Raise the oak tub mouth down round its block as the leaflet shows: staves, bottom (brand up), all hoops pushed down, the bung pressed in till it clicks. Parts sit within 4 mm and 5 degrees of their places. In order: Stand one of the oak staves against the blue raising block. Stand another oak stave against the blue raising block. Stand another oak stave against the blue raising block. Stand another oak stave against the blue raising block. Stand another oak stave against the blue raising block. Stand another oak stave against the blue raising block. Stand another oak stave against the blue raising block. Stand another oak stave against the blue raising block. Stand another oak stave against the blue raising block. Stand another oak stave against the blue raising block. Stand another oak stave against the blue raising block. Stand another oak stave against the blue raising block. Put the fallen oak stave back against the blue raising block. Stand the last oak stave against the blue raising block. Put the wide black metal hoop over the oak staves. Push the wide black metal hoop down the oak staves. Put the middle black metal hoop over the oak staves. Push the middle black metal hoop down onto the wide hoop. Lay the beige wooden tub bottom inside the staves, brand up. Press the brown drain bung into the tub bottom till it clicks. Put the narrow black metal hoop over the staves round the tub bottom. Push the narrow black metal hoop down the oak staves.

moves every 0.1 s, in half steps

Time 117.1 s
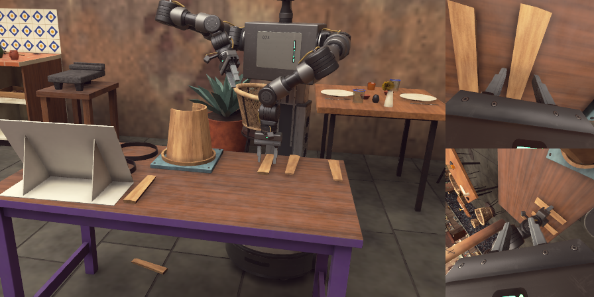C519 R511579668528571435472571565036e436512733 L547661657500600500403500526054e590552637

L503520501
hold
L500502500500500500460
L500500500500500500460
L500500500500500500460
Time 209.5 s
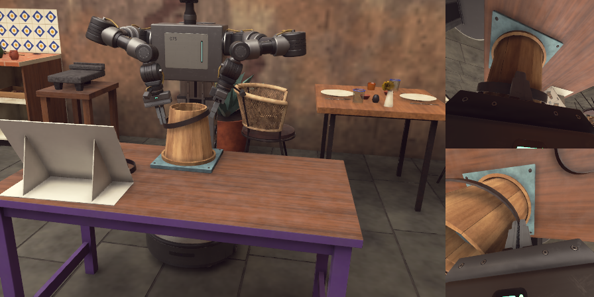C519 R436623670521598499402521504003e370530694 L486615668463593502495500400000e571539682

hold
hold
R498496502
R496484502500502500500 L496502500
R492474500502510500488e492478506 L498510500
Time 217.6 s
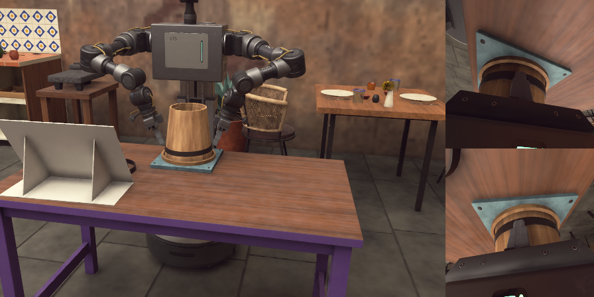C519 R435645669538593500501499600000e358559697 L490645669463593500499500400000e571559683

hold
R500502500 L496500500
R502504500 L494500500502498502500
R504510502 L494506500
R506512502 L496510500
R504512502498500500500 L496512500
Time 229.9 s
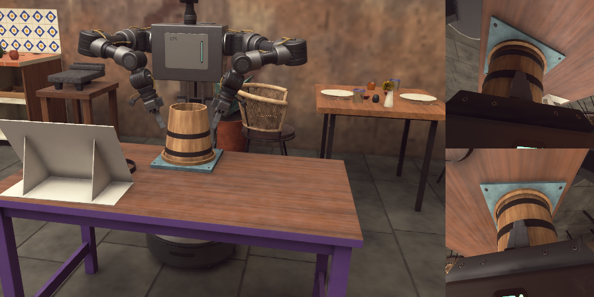C519 R435626667538593500496501600000e357543697 L489626669463593500503501400000e573547683

R431486489480478503540e447474525 L518472503
R411506480470466503540e436484533 L508486502
R395522473460454506540e426496542
R386530472456450508540e422504548 L500500500
R382530470455450512536
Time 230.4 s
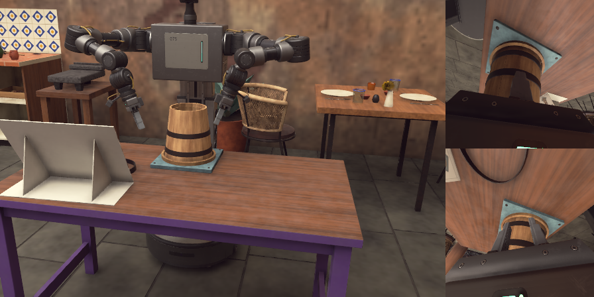C519 R411628662536592486464528589045e340540706 L491622670463593499503500400000e575544685

R382528472455450514500
R382530472455450518500
R382528470455450522500
R382530470455452524500
R382528470455452526500e453516552
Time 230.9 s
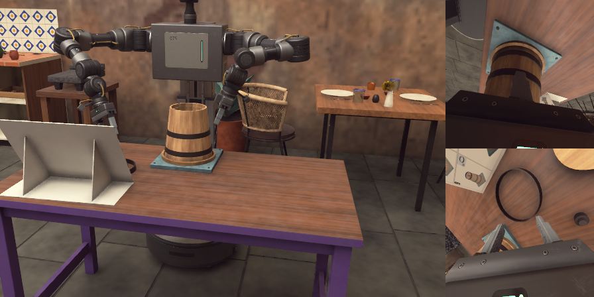C519 R383634655532589467428546552067e322544721 L492622670463593499503500400000e576544685

R384526472457454528500e458514550 L500500500e500504500
R384526472457454530500e461530554 Le502496500
R382528472458456534500e464540550
R382528472460456536500e470542548
R382528472460458538500e478542539
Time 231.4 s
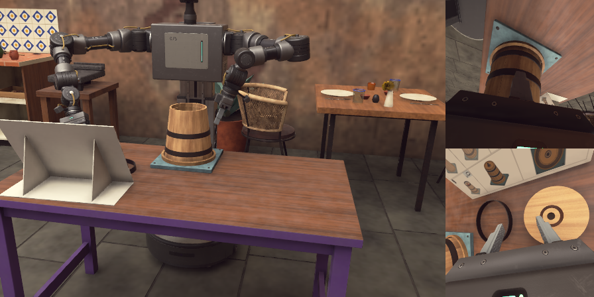C519 R350642647527579445404529496067e313552733 L492622670463593499503500400000e575544685

R393524473464464538500e485538529
R409520478468470534500e493528516
R439514485479480523500e498518506
R468508492489488515500
R490502494
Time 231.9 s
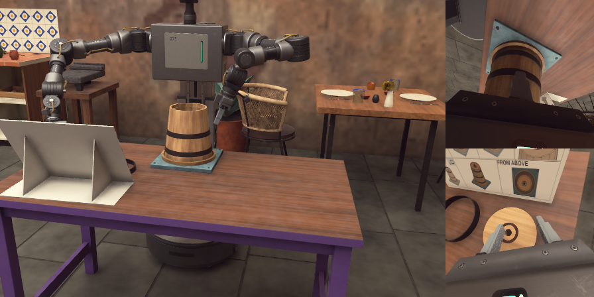C519 R329647642523571434405501469067e311558738 L491622670463593499503500400000e575544685

R498500500
hold
hold
R502506500
R502514498
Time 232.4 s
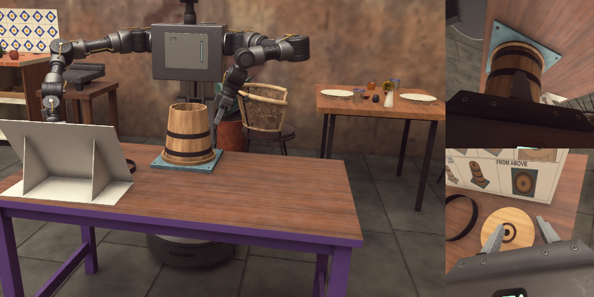C519 R329647642522571433405500469067e311558738 L492622670463593499503500400000e575544685

R502522498498500500500
R502524500
R502520500
R502514500
R500508500
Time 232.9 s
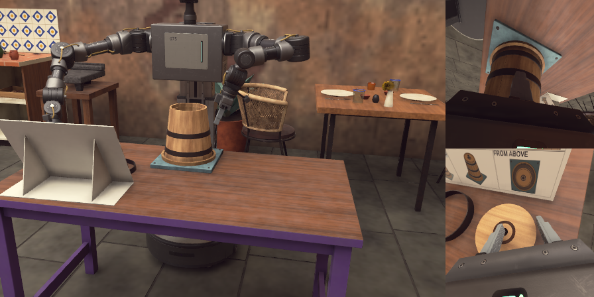C519 R329653641522570433405500468067e312562736 L491622670463593499503500400000e575544685

R500506500
hold
hold
R500500500500500498460
R500500500500500498460
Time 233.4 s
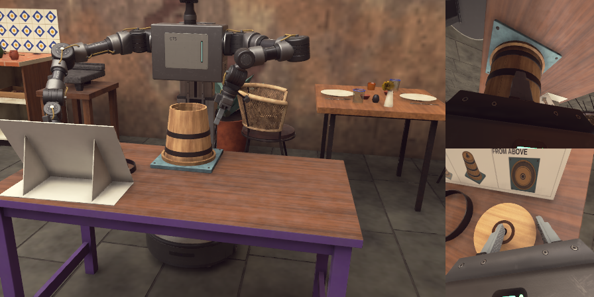C519 R329654641523570433405500469060e313563736 L492622670463593499503500400000e575544685

R500500500500500500460
R500500500500500500490
R500500500500500500490
R500500500500500500490
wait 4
R502478500
R502448500
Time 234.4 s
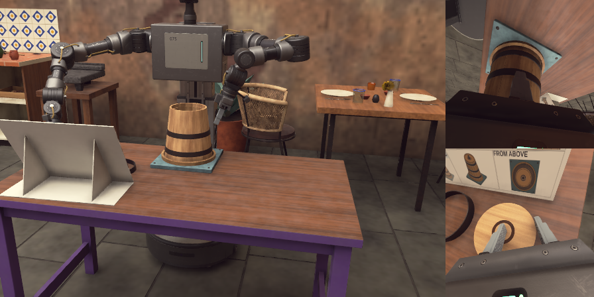C519 R329653641523570433405501469059e312562736 L491622670463593499503500400000e575544685

R500400500
R502364502
R514350503500500500500e476412537
R532358506500498500500e485418531
R565386509500496500500
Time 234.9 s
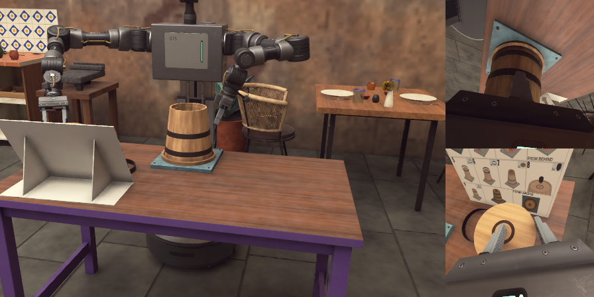C519 R334617642523570432405500468059e307543745 L492622670463593499503500400000e575544685

R593412513502492500500
R613432516502492500500
R623444518500490500500
R625454520500490500500e522468465
R625458520500490500500e528462459
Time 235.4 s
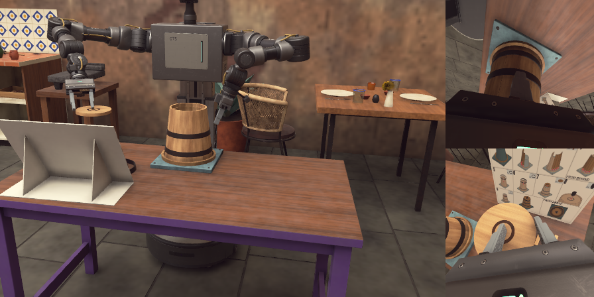C519 R364602647527570434408499461059e309533741 L491622670463593499503500400000e575544685

R627462520500490500500e536462450
R625470520502492500500e539468446
R621474518502492500500e549468440
R623478518500490498500e557466437
R623484520500490498500
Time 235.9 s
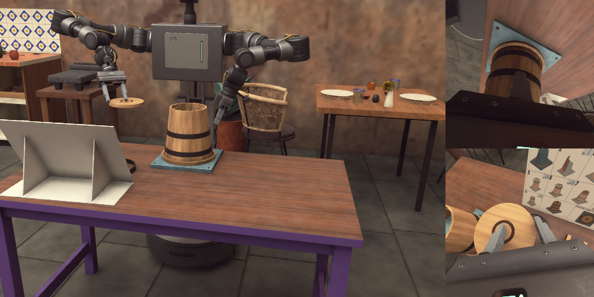C519 R397595652533570437411500454059e321524726 L492622670463593499503500400000e575544685

R623488522500490500500
R623494520500490500500
R623498520500492500500e595474431
R615502518500492500500e595476439
R599504517500492500500
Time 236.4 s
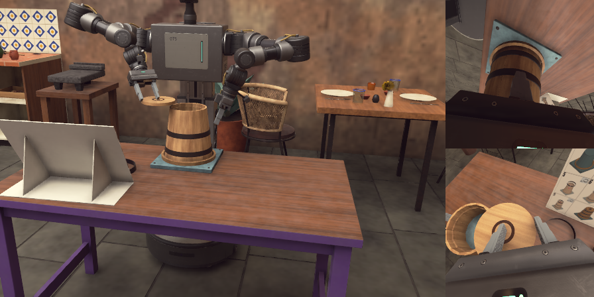C519 R428594657537571440415499447059e344517709 L492622670463593499503500400000e575544685

R569504513
R534502506
R512500503500498500500
R502500502
hold
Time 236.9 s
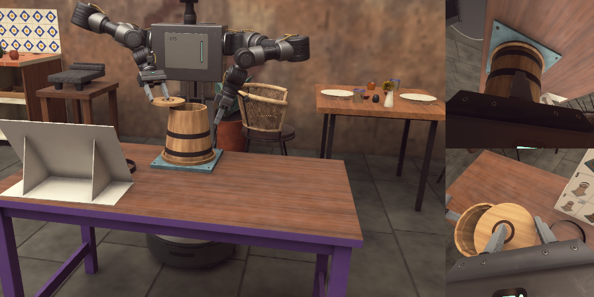C519 R435595658538571441416499445059e352517704 L491622670463593499503500400000e575544685

hold
R504496502
R510494504
R526492507498500502500
R545490510496500504500
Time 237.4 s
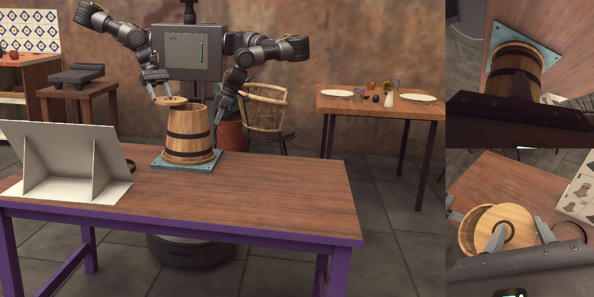C519 R439594659537571440416498445059e355515703 L491622670463593499503500400000e575544685

R557494511496500504500
R561500511496500504500
R559508511496500506500e587482482
R551512512496500506500
R537514510
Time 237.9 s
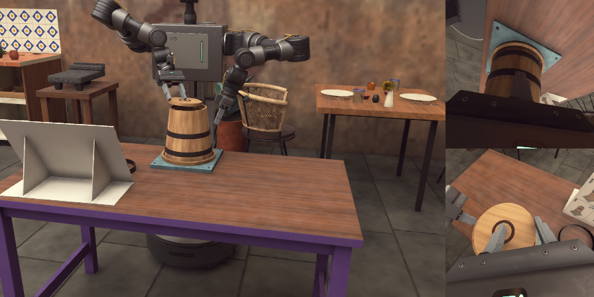C519 R453595661534570438417492445059e376511698 L492622670463593499503500400000e575544685

R524512507498500500500
R510512502
R502514500
R498510500
R500502502
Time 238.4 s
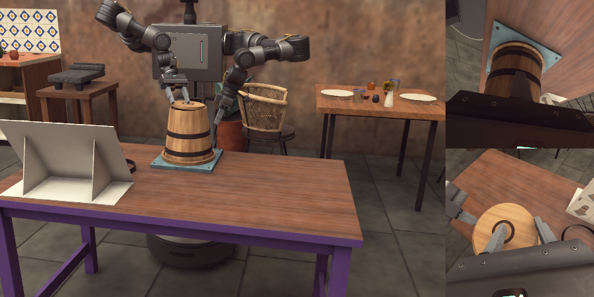C519 R455598662534570437417492445059e381514696 L492622670463593499503500400000e575544685

R502500504
R504500504
R502504504
R498508504502500498500
R498508504
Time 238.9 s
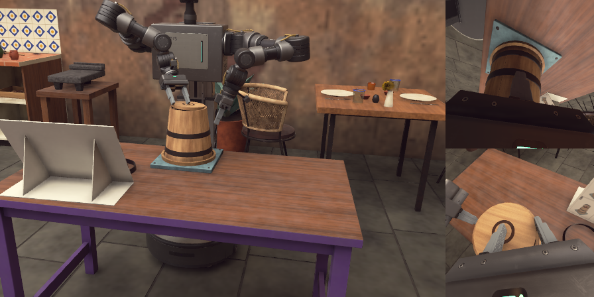C519 R456600662534570437416493446059e381514696 L492622670463593499503500400000e575544685

R498506504502500498500
R500502502502500498500
R502502502502500498500
R504500500
R504500498502500498500
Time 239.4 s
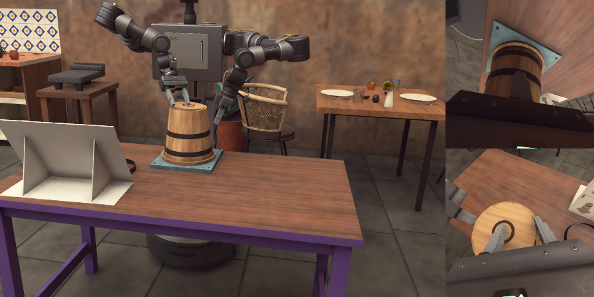C519 R456600662535570438416494446059e380516695 L491622670463593499503500400000e575544685

R502502498
R502504500502500496500
R500506500
R500506502502500496500
hold
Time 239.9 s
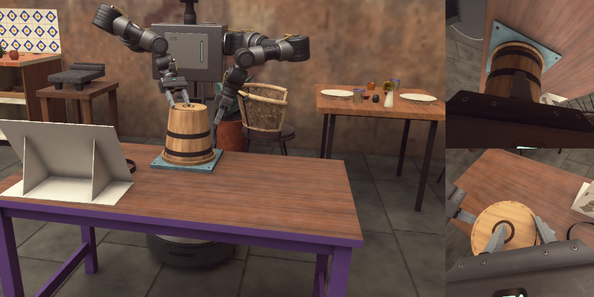C519 R456602662537570439416497446059e378518695 L492622670463593499503500400000e575544685

R500500502500500500510
R500498502500500500505
hold
R500500500
hold
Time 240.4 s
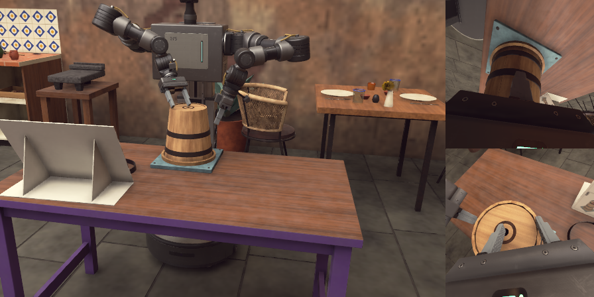C519 R456602662537570439416498446064e377518695 L492622670463593499503500400000e575544685

hold
hold
hold
R500480500
R496462500
R484454503504504500500e487456519
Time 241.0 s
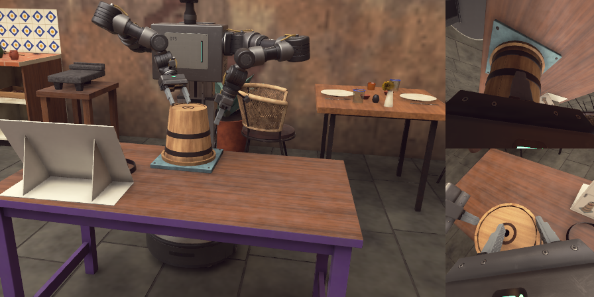C519 R456598662537570439416498446064e377515696 L492622670463593499503500400000e575544685

R466464508512510497482e473460521
R439490513522518495500e449478521
R415516516530524493500e429498520
R401534517534530492500e421512520
R397542519536532492500e425518522
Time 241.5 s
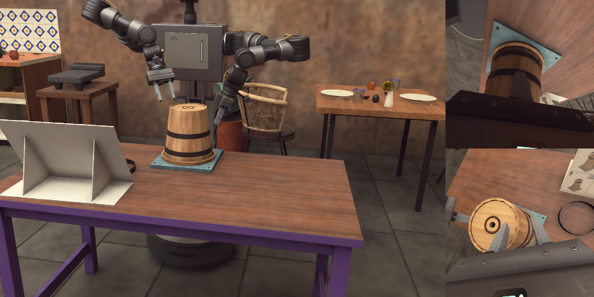C519 R439597665531580449408511462046e363511702 L492622670463593499503500400000e575544685

R395548519534534494500e425520524
R397550519532534496500e433524523
R395556521534536498500e435528523
R397558519532538498500e441530523
R397564519530538501500e449534521
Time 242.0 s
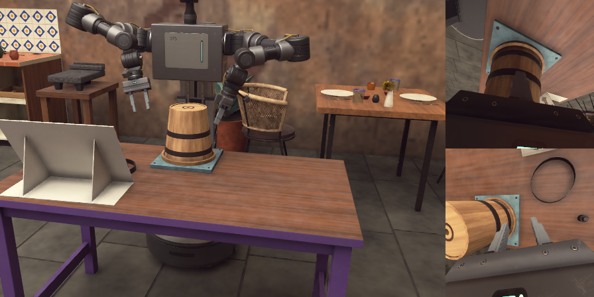C519 R411611670521592467402521499046e344518708 L492622670463593499503500400000e576544685

R397568521530538503500e451538520
R397572521528538505500e457540518
R397576521526538505500e465542516
R395582521526540507500e471550511
R397584519526540509500e469566512
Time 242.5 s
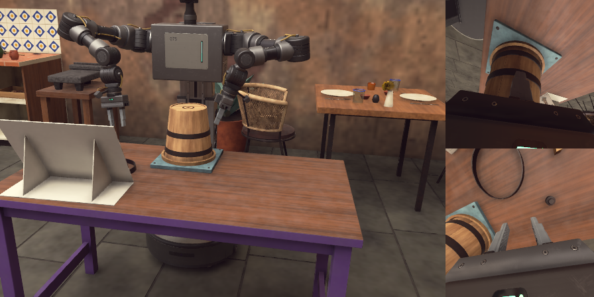C519 R384631676509599486408514538046e333530713 L492622670463593499503500400000e576544685

R405580519523536511500e474568509
R417574516518532509500e486552505
R446548511512522507500e496530500
R472526505506512506500
R492508502
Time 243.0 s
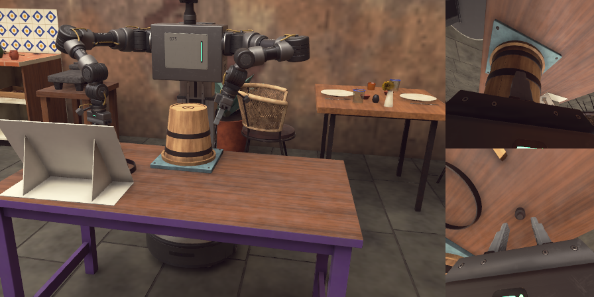C519 R366647679501600500420501560046e329542714 L491622670463593499503500400000e575544685

hold
hold
hold
R500504498
R500512498
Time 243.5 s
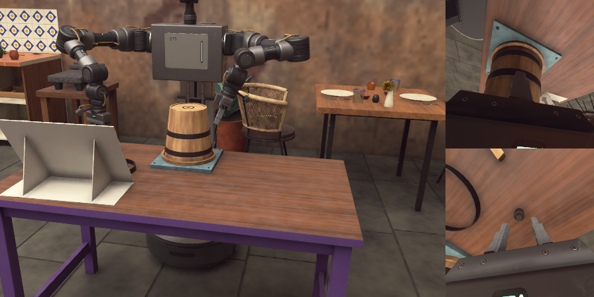C519 R365647679500600500420500560046e329542714 L492622670463593499503500400000e575544685

R500528500
R500544498e498546500 Le502500500
R500552498
R500550500
R502534500
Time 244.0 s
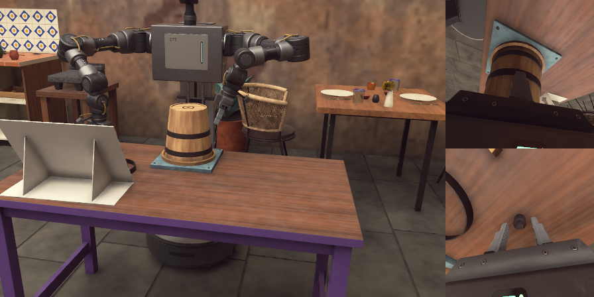C519 R365658679500600500420500560046e330551713 L491622670463593499503500400000e576544685

R502518500
R500506500
R498502500498500500460
R498500500500500500460
R500500500500500500460
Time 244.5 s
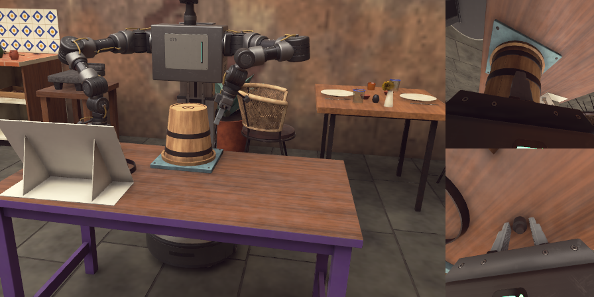C519 R365660679500600500420500560032e330553713 L492622670463593499503500400000e575544685

R500500500500500500468
hold
hold
R500496500 L500498500500500500540
R500480500 L500492500500500500540
R502460500 L500478500500500500540
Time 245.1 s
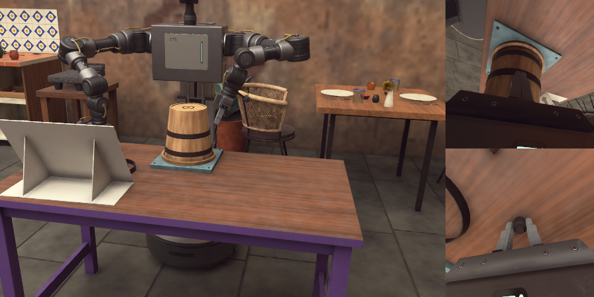C519 R365659679500600500420500560026e330552713 L492621670463593500503501400006e576544685

R508440500502498494500 L500448500500500500540
R516426499503498488500 L498418500
R532420494507496474500 L492396500498496504500e505438512
R548422492510494461500 L480392503500492510500e505442514
R558418489512494453500 L456408500501484522500e511466513
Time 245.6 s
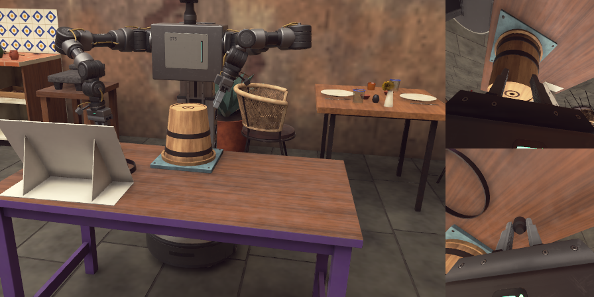C519 R372640678517598504419512558026e326543717 L490600670460591498506500400046e577531687

R561414487512494449500 L434434499504476532500
R563410485511492447500 L418452498506472542500
R565406485511492445500 L410460498506470548500
R563406487511494445500 L408466501508470550500
R561404487511494445500 L406466501511472552500
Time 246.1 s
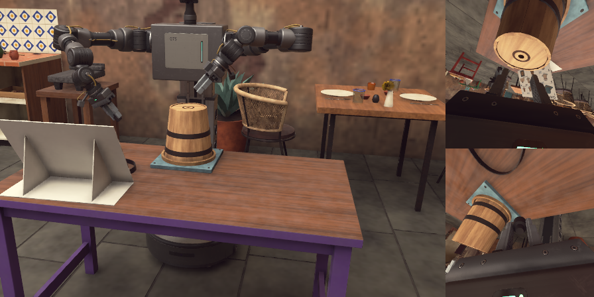C519 R388616675559579516429542556026e323541720 L469586670432572488528511405046e578536687

R561404487509494445500 L408466501513474551500
R561404485509496445500 L410466498515476551500e481560481
R559404487509496445500 L410464498517478553500e471566481
R557404487509496445500 L410464500517480553500e463582480
R557402485509498445500 L412464500517484555500e455596482
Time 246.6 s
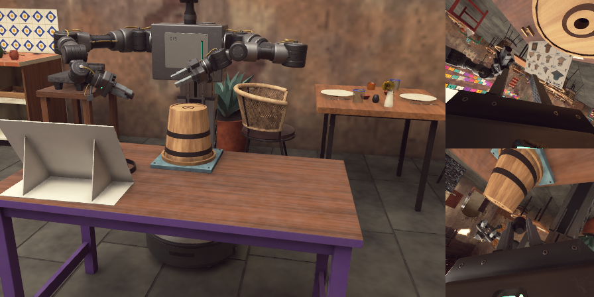C519 R404591671587542524452566558026e323547720 L445577670410537479536539415046e571552682

R555402485507498446500 L414464500519486555500e445604485
R549410486507498448500 L422468500517490551500e439604489
R541422488506500456500 L434472501514492543500e440600497
R528448491505500470500 L456482500509494530500e456570500
R514472495503500482500 L478490499507496518500
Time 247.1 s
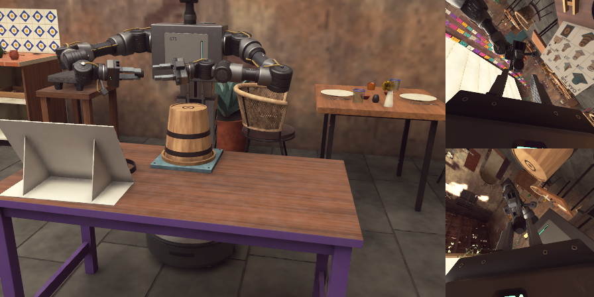C519 R415570668596504527480577561026e326561718 L427569670403503474522562425046e557575679

R508488500 L492496500
R504496500
hold
hold
L490500498
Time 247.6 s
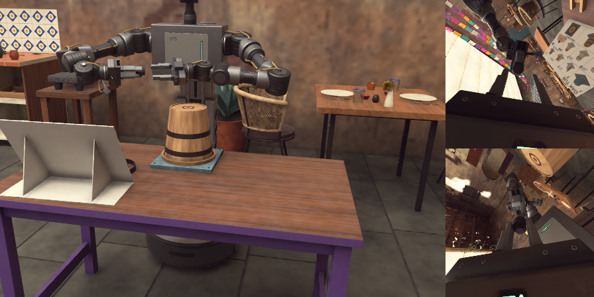C519 R416568668596500527483577562026e327564718 L425568670404500473521564426046e556577679

L480500497
L462500494498500500500
L447500491
L453500490
L470498495500500502500
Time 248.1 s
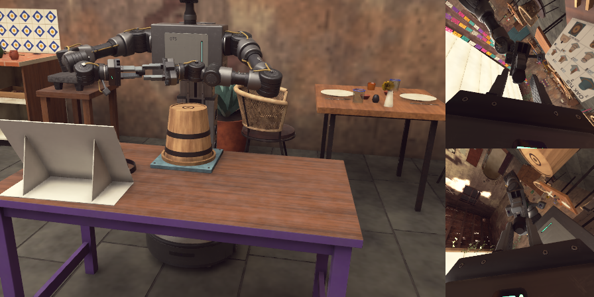C519 R416568668596500527483577562026e327564718 L416568668404500473520564426046e546579676

L488498499
L498500500500500500460
L502500500500500500460
L500500502500500500460
L500500502500500500462
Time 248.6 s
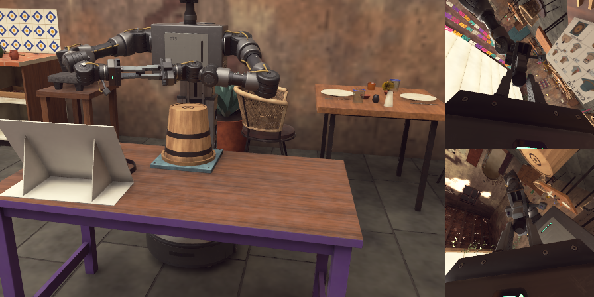C519 R416568668596500527483577562026e327564718 L414568668404499473520564426027e544579676

L500500500
hold
R500500500500500500518
hold
hold
hold
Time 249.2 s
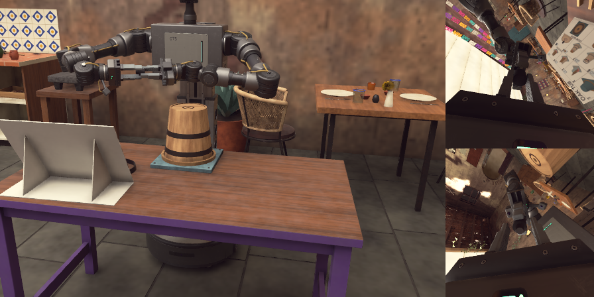C519 R416568667596500527483577562044e327564718 L414568668404499473520564426026e544579676

R498500500
R482498495
R463498490
R449500486
R449500486 L500500500500500498500
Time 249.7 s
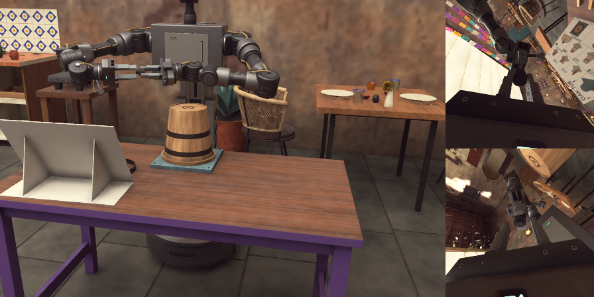C519 R409568666596500527483577562044e326560719 L414568668404499473520564426026e544579676

R468500492 L506504500498500494500
L514510501497500486500
L526518501497502470500
L536526500494502456500e525392479
L546532500491504448500e523370481
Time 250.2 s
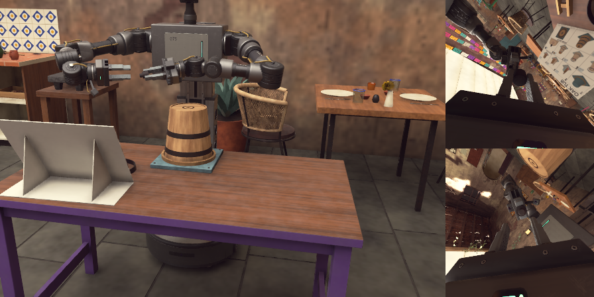C519 R405568665596500527483577562044e325558719 L419572668405517474531556423026e548566673

L550536500491508442500e511368485
L552538499493510440500e496374490
L554536499493510440500e486382497
L556536501495512440500e478390501
L558536501497514440500
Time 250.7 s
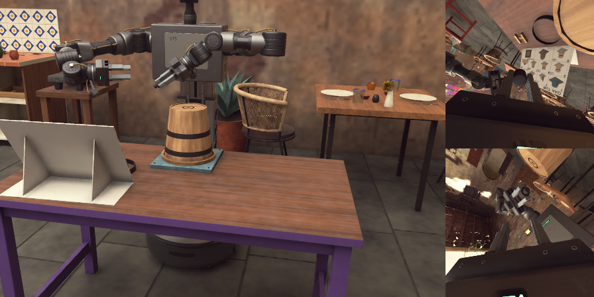C519 R405568665596500527483577562044e325558719 L433582668423560479546530417026e548536672

L556534503499518442500
R500498500 L556532503499520444500
L556532503501522444500
L558532503503522444500
L558530505505522444500
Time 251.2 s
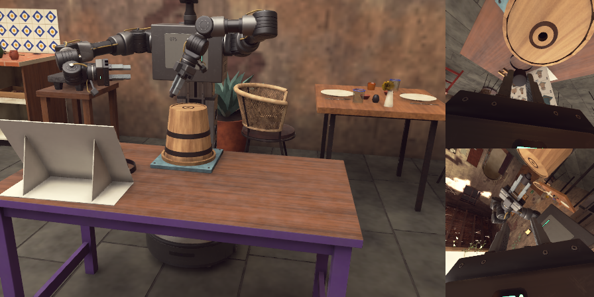C519 R405568665596500527483577562044e325559719 L449590668459591489540507409026e538519673

L558530505507524446500e432454505
L552526505510524449500e430456507
L546522504510520457500e435454513
L530514505507514472500e451466512
L516506503503508484500e472486505
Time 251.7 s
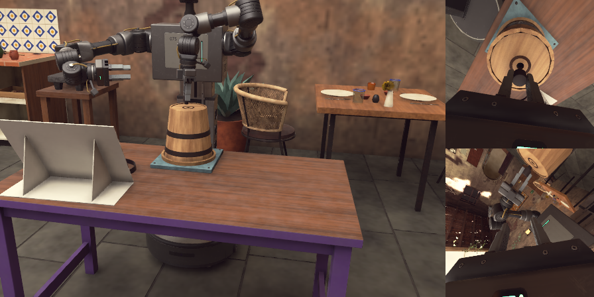C519 R405568665596500527483577562044e325558719 L461596668495600499525500403026e522508676

Le488498501
L502502500
hold
hold
L500506502
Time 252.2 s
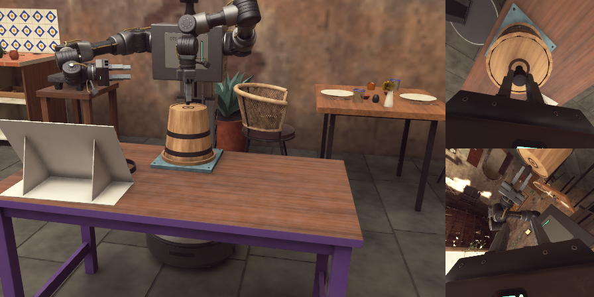C519 R405568665596500527483577562044e325558719 L462597669500600500523500403026e521508676

L502510504
L502514502
L502514502
L502510502
L500508500
